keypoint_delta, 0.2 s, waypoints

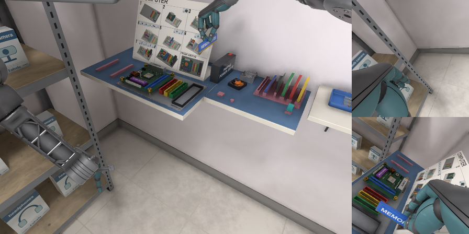R 120 281 788, 5 100 -6, -81 8 58, 0, tips 15 41 123, 24 55 126, 6 56 125, -10 43 56. L -307 732 498, 0 100 -1, 34 -1 -94, 96, tips 15 12 123, 21 -106 124, 4 -106 125, -13 -107 122. Camera 1364, 0 64 77, 100 0 0

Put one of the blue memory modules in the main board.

R450524500493501503493499503t508546466i493471484m498474482 L500500500
